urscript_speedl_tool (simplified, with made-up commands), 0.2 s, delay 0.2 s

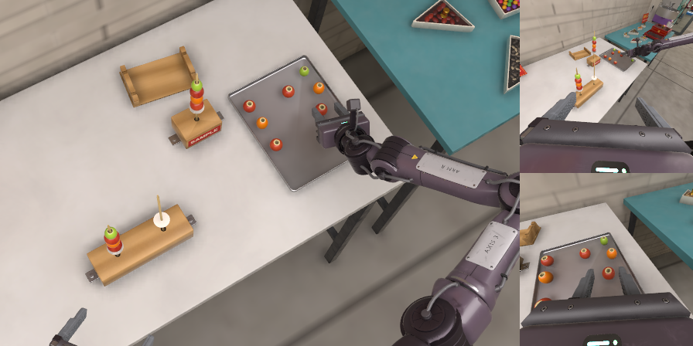R 293 1523 782, -25 58 78, 95 1 30, 45. L -127 1231 217, 35 55 76, 93 -8 -36, 110. Base. Camera 2405, 8 92 38, 100 -9 0

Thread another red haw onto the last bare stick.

right: speedl(in_tool([-0.022, 0.004, 0.048, -0.04, -0.01, 0.03]), a=5)
right: rq_move(152)
left: speedl(in_tool([0.000, 0.000, 0.000, 0.00, 0.00, 0.00]), a=5)
left: rq_move(0)
set_base([0.000, 0.000, 0.00])
